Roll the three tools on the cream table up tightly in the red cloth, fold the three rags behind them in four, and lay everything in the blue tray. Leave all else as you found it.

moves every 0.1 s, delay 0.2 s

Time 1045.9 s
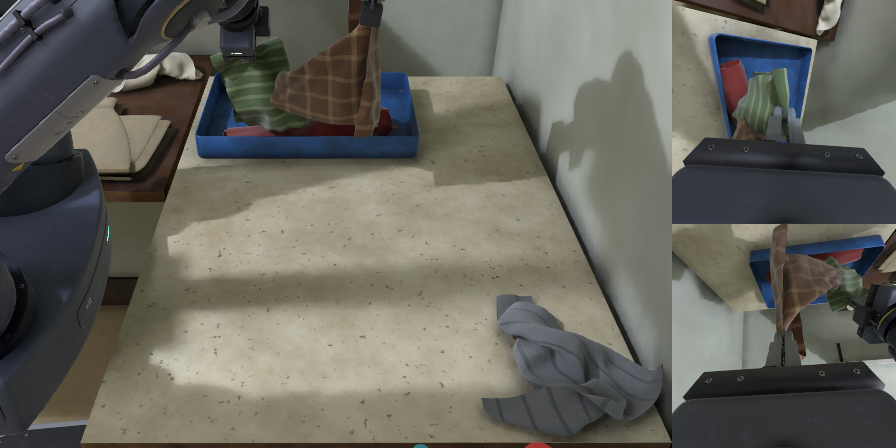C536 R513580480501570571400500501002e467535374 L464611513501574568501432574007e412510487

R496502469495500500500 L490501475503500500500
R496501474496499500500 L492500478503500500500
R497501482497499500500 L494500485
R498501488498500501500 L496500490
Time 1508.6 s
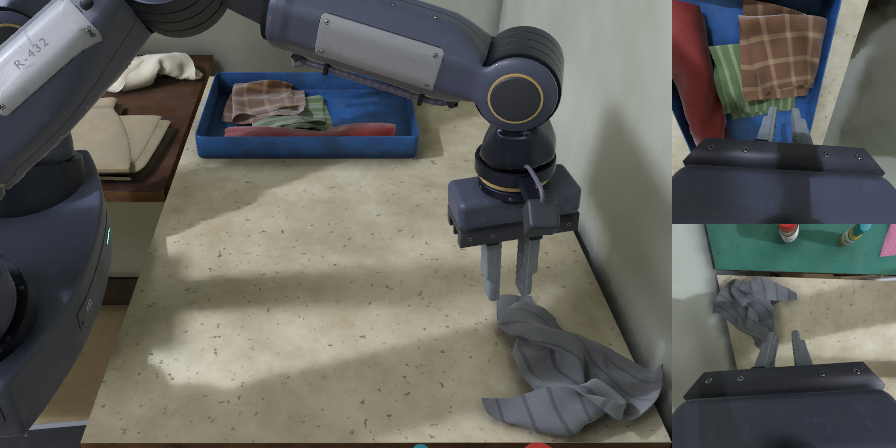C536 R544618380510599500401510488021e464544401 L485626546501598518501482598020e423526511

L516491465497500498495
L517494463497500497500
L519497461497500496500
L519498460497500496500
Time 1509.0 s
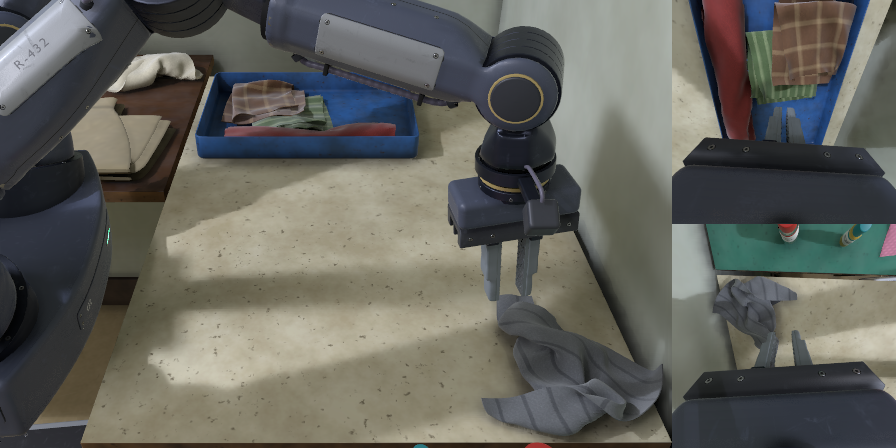C536 R544618380510599500401510488021e464544401 L492622532504599513500487599006e424524507

L519498460498501496500
L519498460498501496500
L520498459498500496504
L520499460497500496504
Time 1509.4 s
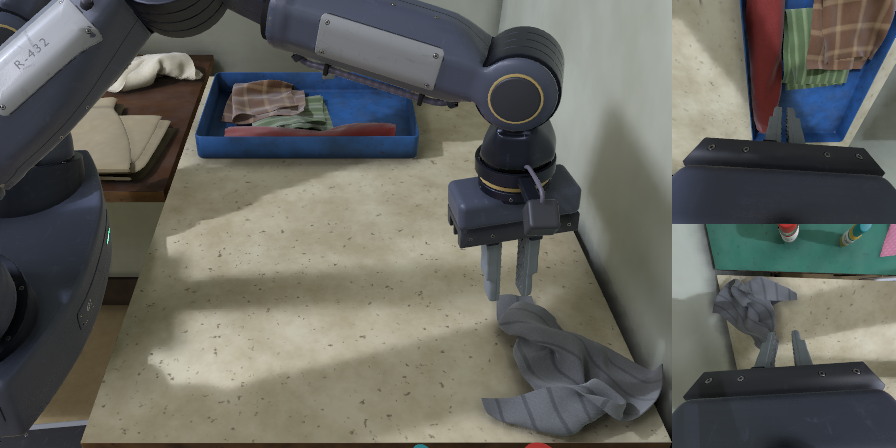C536 R544618380510599500401510488021e464544401 L500622516509599510501490599006e427523504

L520499460497501496504
L519498461497501496504
L519498459498500496497e513504492
L519498460498500496500
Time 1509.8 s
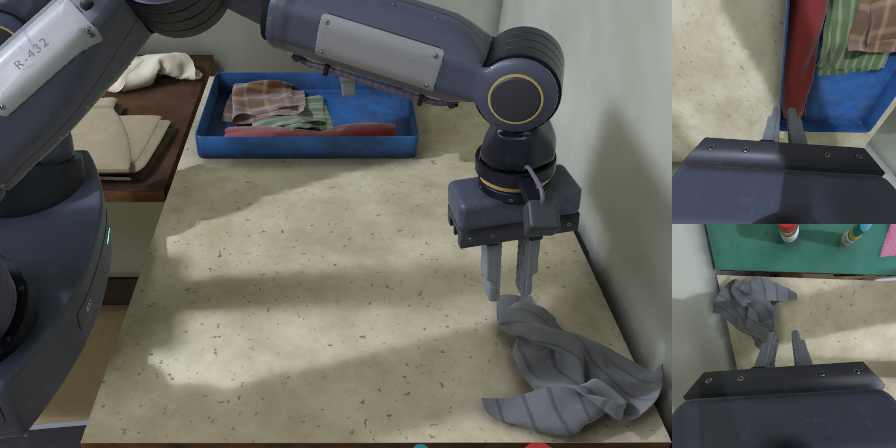C536 R544618380510599500401510488021e464544401 L508621500514599506501494600010e432524499

L520499460498500496500
L519499461497500496504
L519499461497501495500
L520500461498501495500
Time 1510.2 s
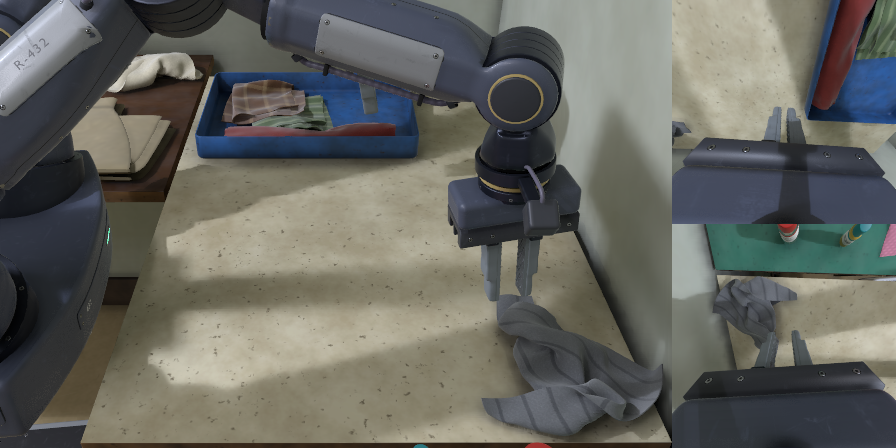C536 R544618380510599500401510488021e464544401 L516621484519598503500497600004e437525495

L519502462498501496500
L519505463498501496500
L520507463498501495500
L520509465499501495500
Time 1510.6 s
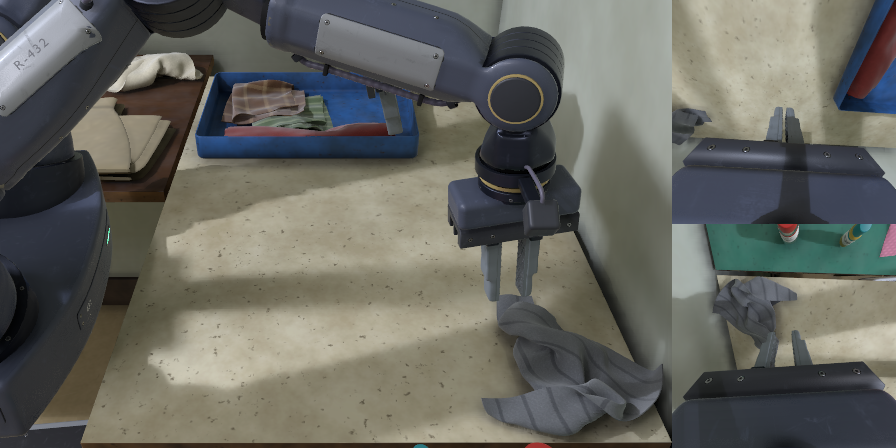C536 R544618379510599500401510488021e464544401 L524622468525597500502500600004e444528489

L520511464498502495500
L520512465498502494500
L519512466499502494500
L519511466499502495500
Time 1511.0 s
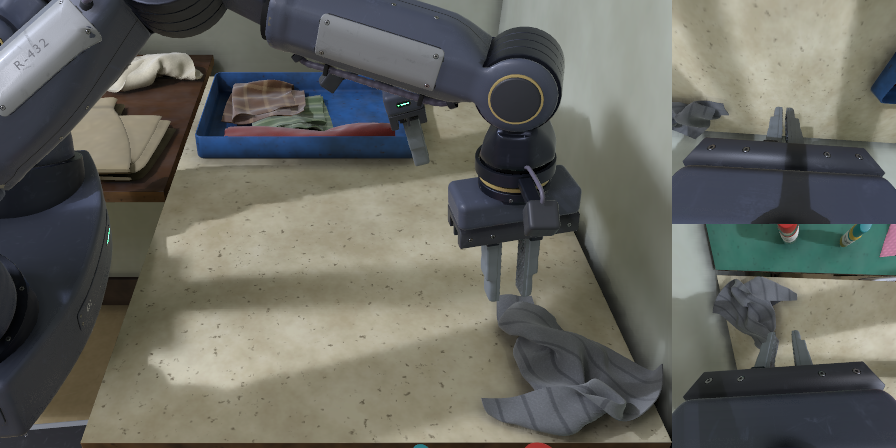C536 R544618379510599500401510488021e464544401 L533627453532595497504502600004e451532481

L519512465498502495500
L519512466498502495500
L519512466499502495500
L520512465499502494500
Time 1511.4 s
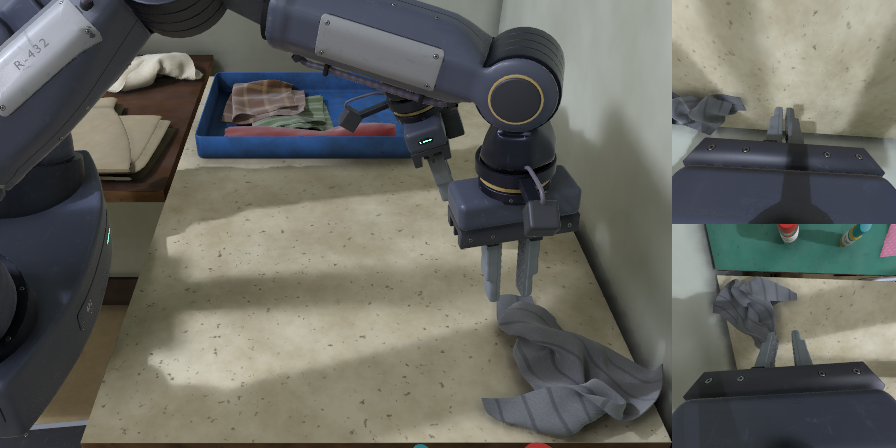C536 R544618379510599500401510488021e464544401 L541632439538592494507504600004e458538472

L519512467498502494500
L519511468498502495500
L518510468499502495500
L516510471499502496500
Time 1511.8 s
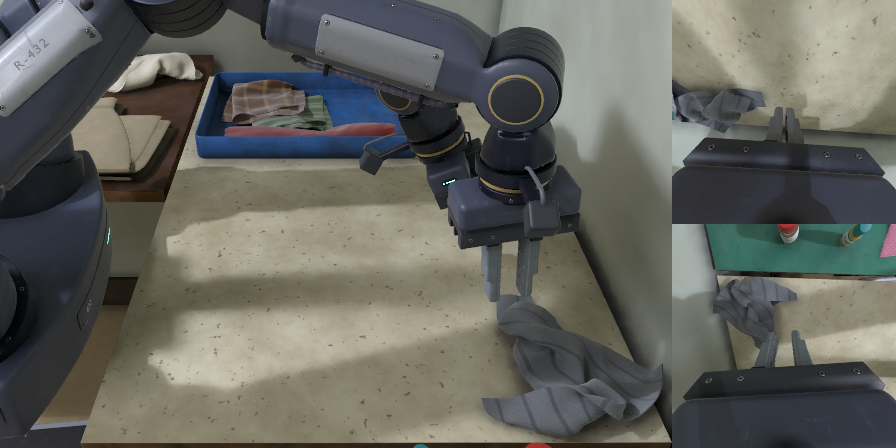C536 R544618379510599500401510488021e464544401 L549638425544589491510505599004e463546463

L513508475499501496500
L510506482499501497500
L506504487499501497500
L504502493
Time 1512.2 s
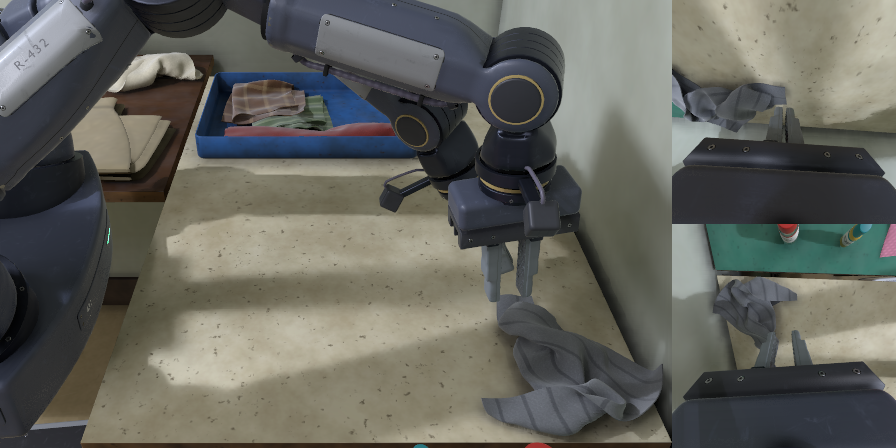C536 R544618379510599500401510488021e464544401 L555641415548587489512506599004e466553455

hold
L500499499
hold
hold
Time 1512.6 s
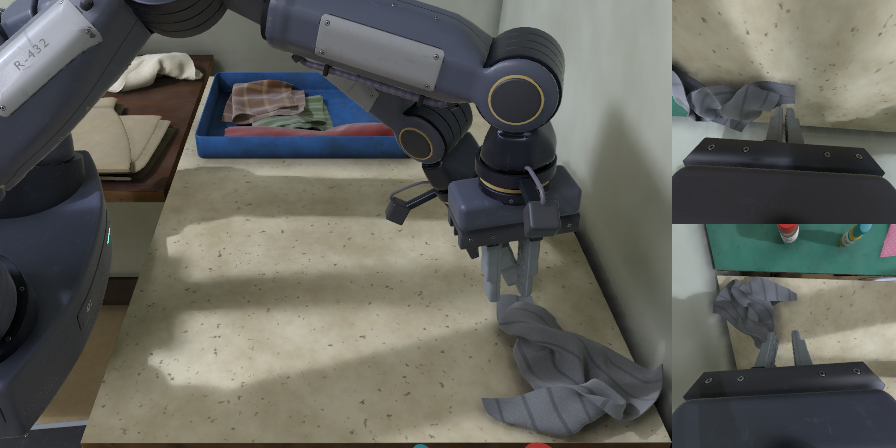C536 R544618379510599500401510488021e464544401 L557642413550586488512506599004e467554453

hold
hold
hold
L499499502
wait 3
L502504500
L506510500
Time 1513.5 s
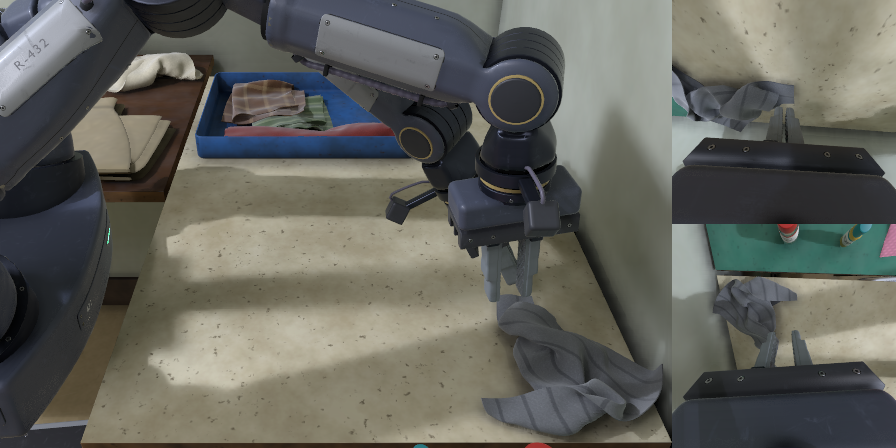C536 R544618379510599500401510488021e464544401 L557642413550586488512506599004e467554454

L508513500
L508513500
L508512500
L507511501
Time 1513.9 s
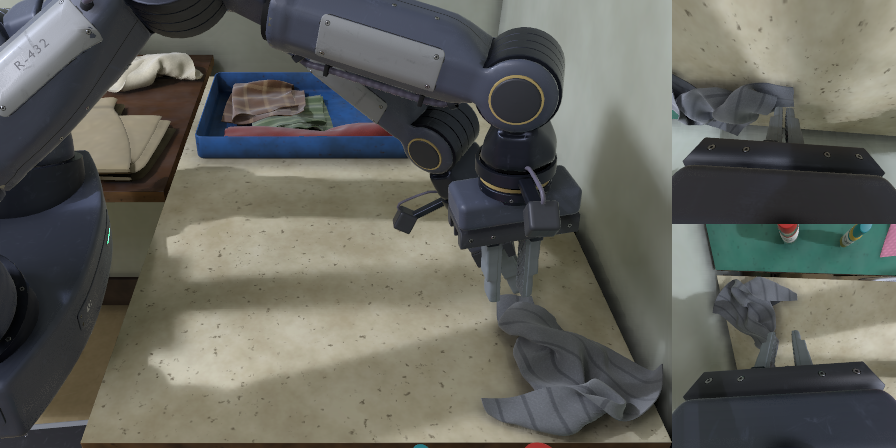C536 R544618379510599500401510488021e464544401 L560647413549586488512506599004e469560453

L504507501
hold
hold
hold
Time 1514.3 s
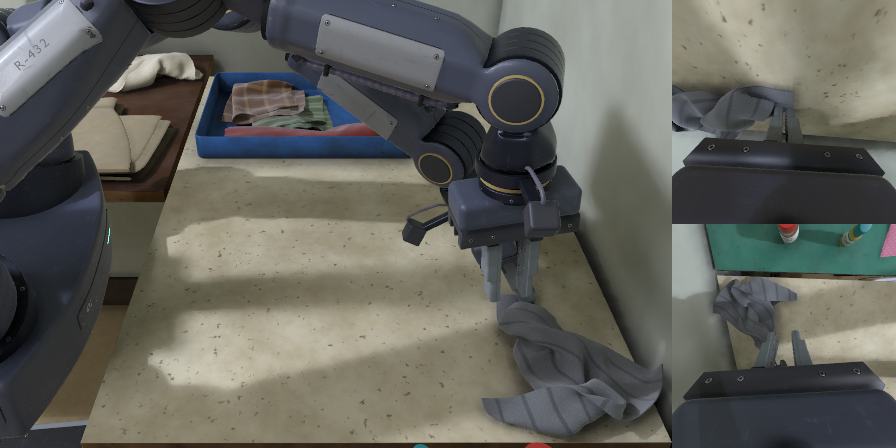C536 R544618379510599500401510488021e464544401 L562651413549586488512506599004e471565452

L499500500
L499502500
L499503500
L499503500
L499504500
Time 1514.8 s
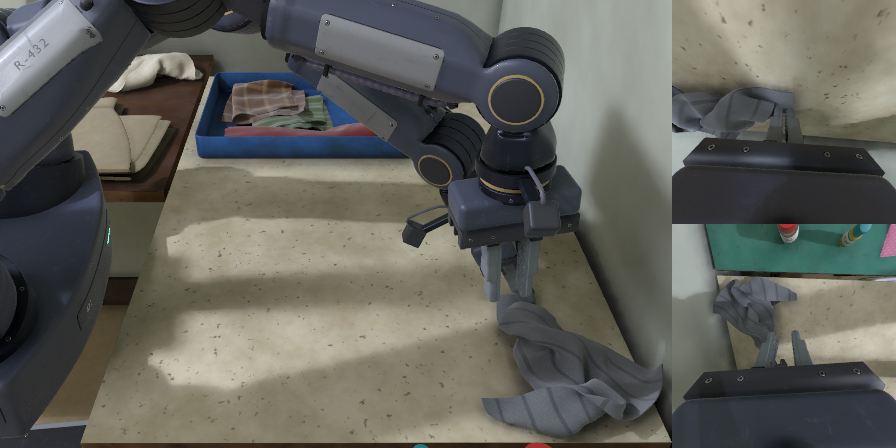C536 R544618379510599500401510488021e464544401 L562651413550586488512506599004e471565452

L499505500
L499499500
hold
hold
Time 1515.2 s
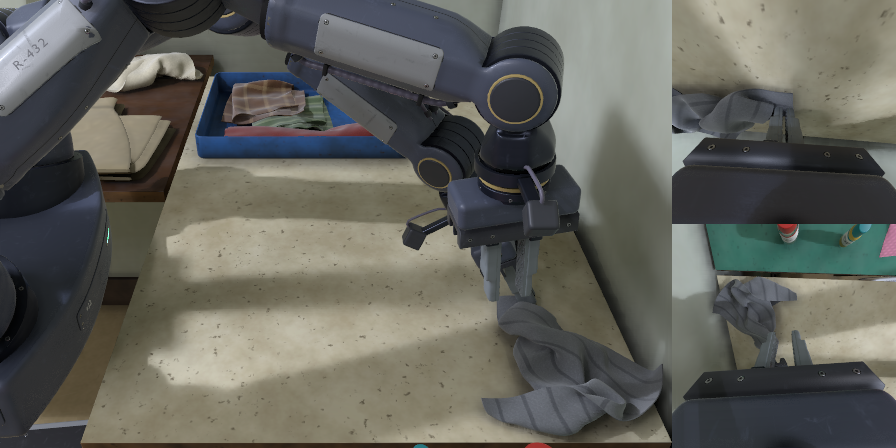C536 R544618379510599500401510488021e464544401 L562652413550586488512506599004e471565452

hold
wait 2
L498500501
L497501502
L495501504
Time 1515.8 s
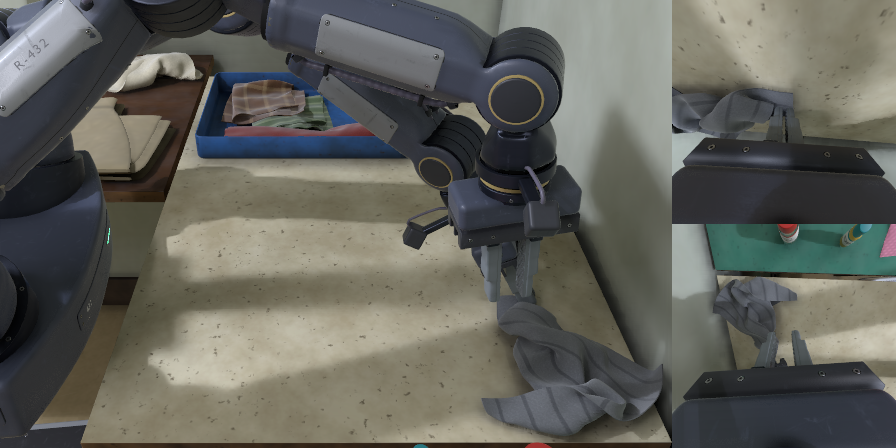C536 R544618379510599500401510488021e464544401 L562652413550586488512506599004e471565452

L492501507
L490502509
L488502511
L486502512
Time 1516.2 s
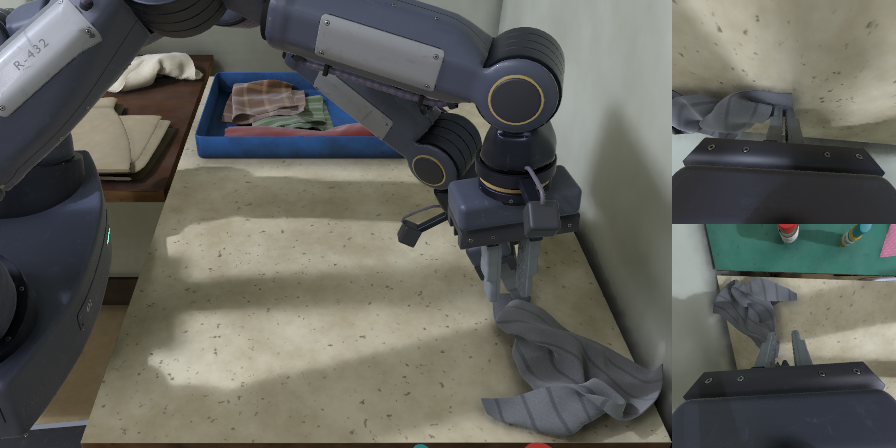C536 R544618379510599500401510488021e464544401 L560652415550586488512507599004e470562454

L486502513
L486502513
L486502512
L486502513
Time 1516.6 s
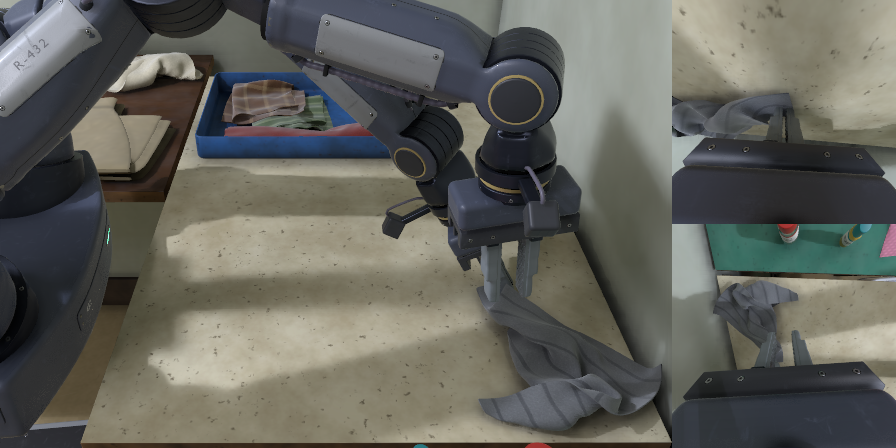C536 R544618379510599500401510488021e464544401 L556652420550586488513507599004e468557456

L485502512
L486502513
L485502512
L486502512
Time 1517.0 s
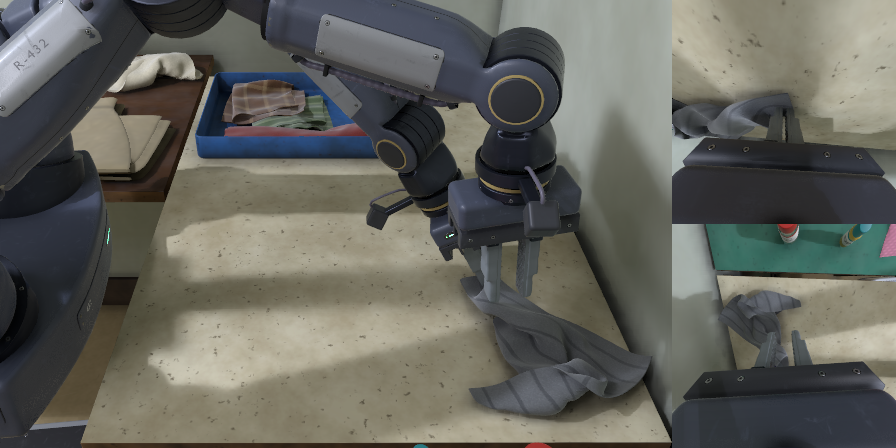C536 R544618379510599500401510488021e464544401 L550652425550586488513507599004e466552459

L486502512
L486502513
L486502513
L486502512
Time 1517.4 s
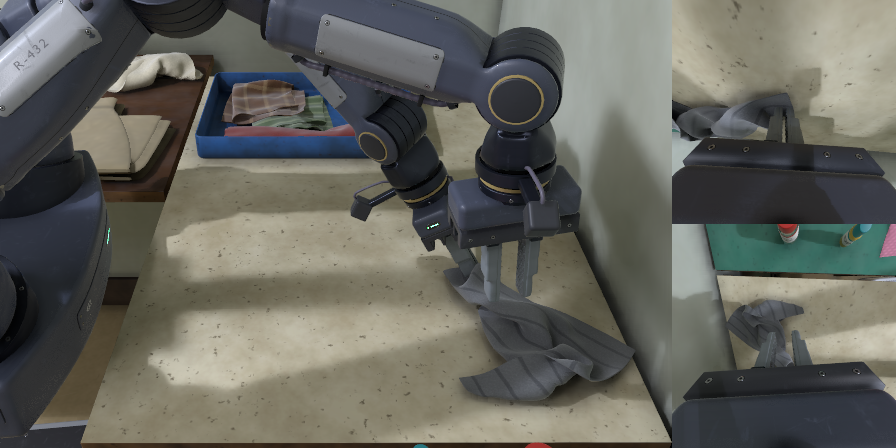C536 R544618379510599500401510488021e464544401 L546652429550586488513507599004e464547461

L487502511
L489502509
L492502507
L495502504
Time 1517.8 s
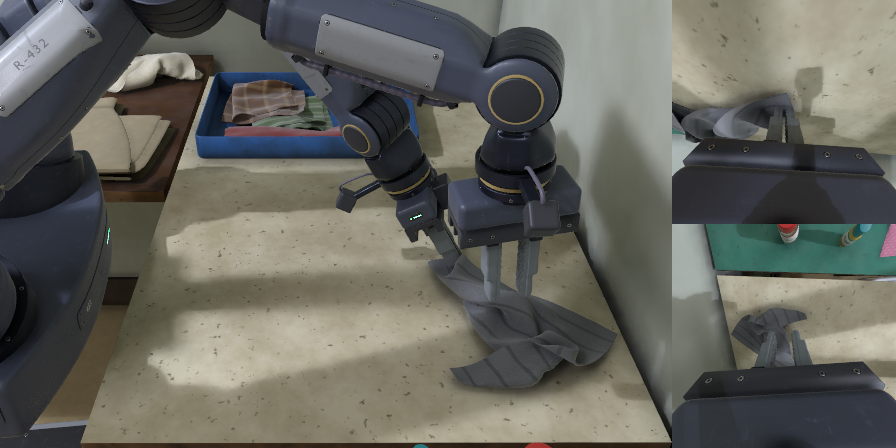C536 R544618379510599500401510488021e464544401 L541652433550586488513507599004e462544462

hold
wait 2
L496502501
L495502502500500501500
L491502504501500502500
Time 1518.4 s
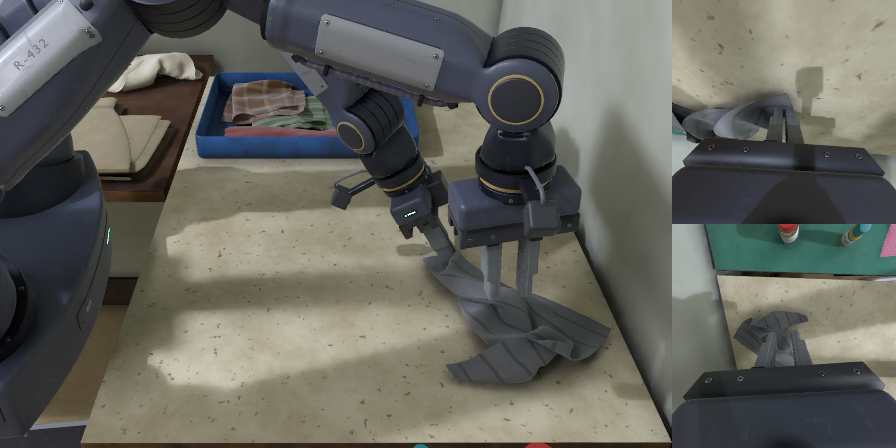C536 R544618379510599500401510488021e464544401 L540652434550586488512507599004e462543462

L488502507501500503500
L484502508501500503500
L483502509501500504500
L482502509501500504500
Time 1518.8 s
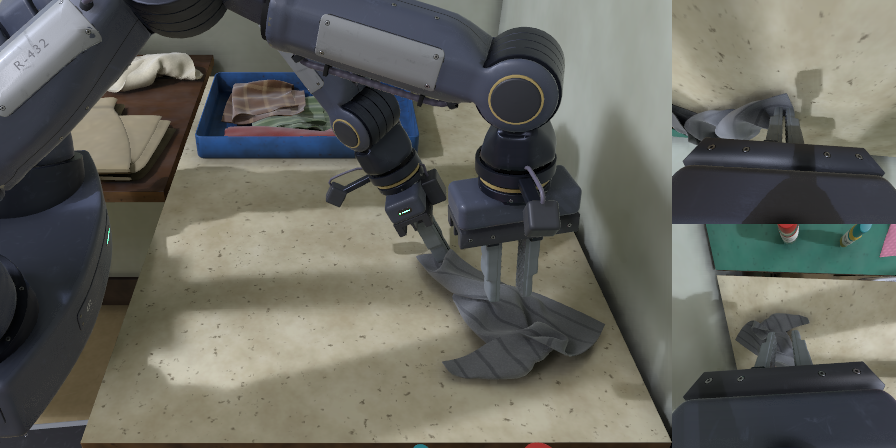C536 R544618379510599500401510488021e464544401 L537652436548587489512506599004e460541464

L481502510501500504500
L481501510501500504500
L481501510501500504500
L481501510501500504500
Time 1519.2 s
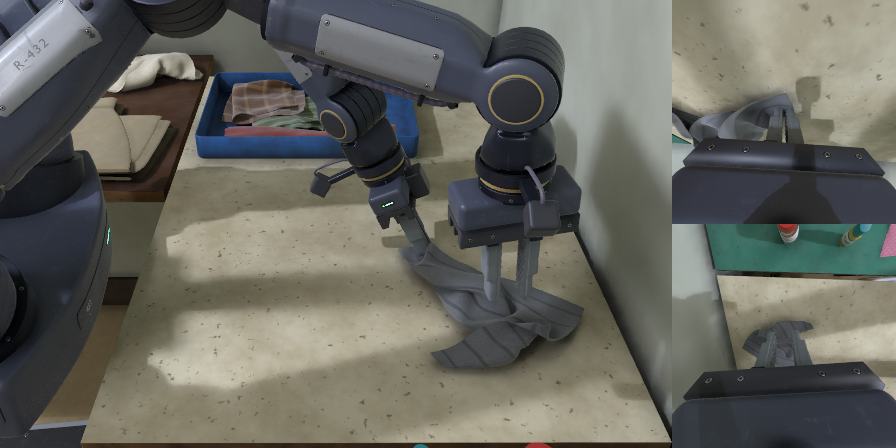C536 R544618379510599500401510488021e464544401 L530652440544589490512506599004e458538467

L482501510501500504500
L482501509501500504500
L482500509501500504500
L481500510501500504500
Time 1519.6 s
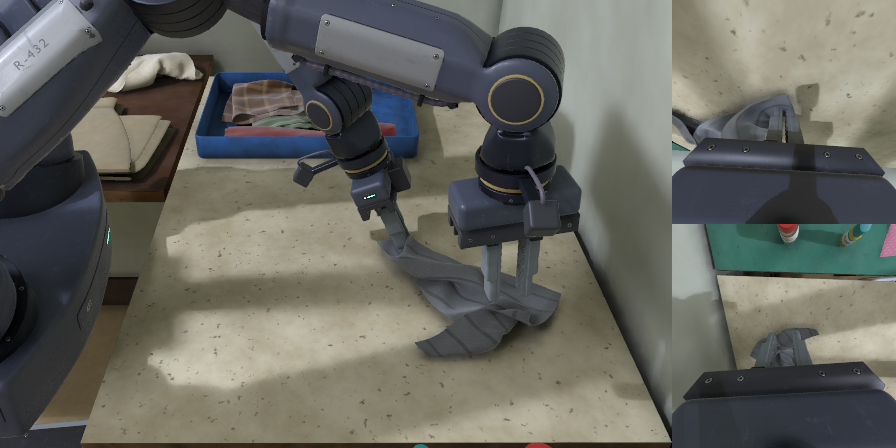C536 R544618379510599500401510488021e464544401 L524652444539591491512505599004e456536470

L482500510501500504500
L482499510501500504500
L482499509501500504500
L482499509501500504500
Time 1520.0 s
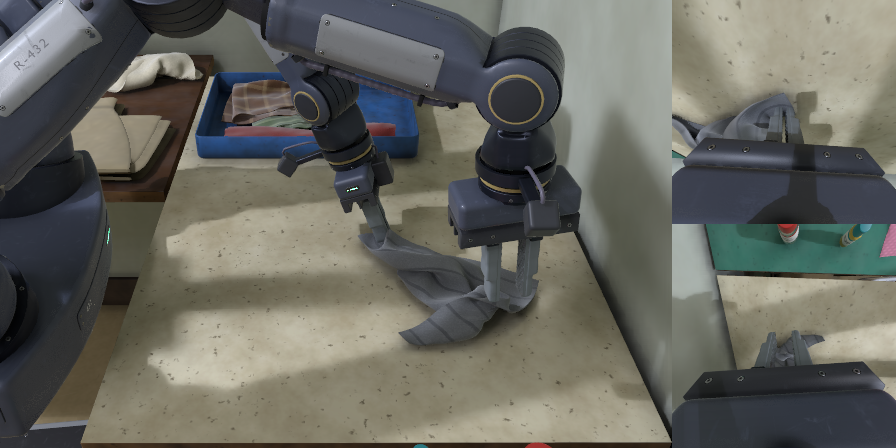C536 R544618379510599500401510488021e464544401 L516652448534594492511504599004e454533473

L483499509501500503500
L482500509501500503500
L482502509501500504500
L483503509501500504500
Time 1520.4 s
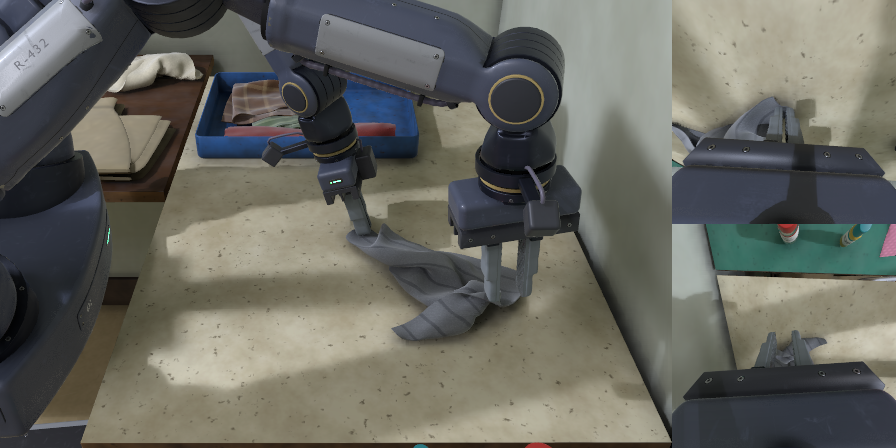C536 R544618379510599500401510488021e464544401 L509652452530595493511504599004e451531476

L485503508501500503500
L488502505501500502500
L492501504
L496501502
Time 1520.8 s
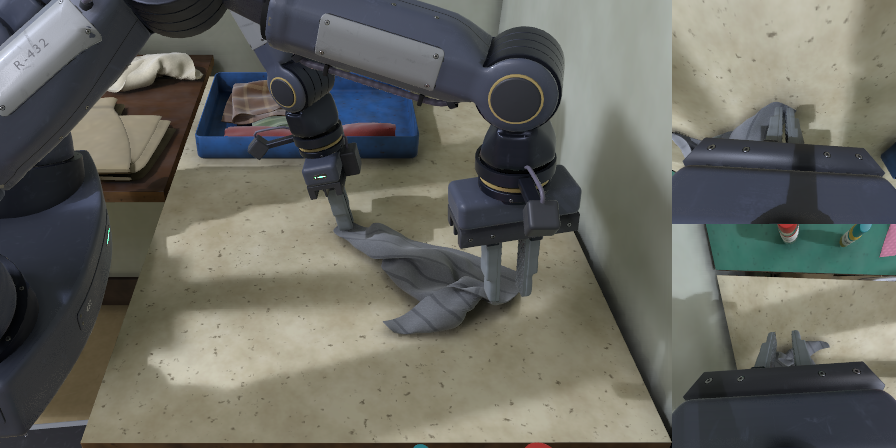C536 R544618379510599500401510488021e464544401 L503652455526597494511503599004e450530478

L498501501500500501500
hold
hold
hold
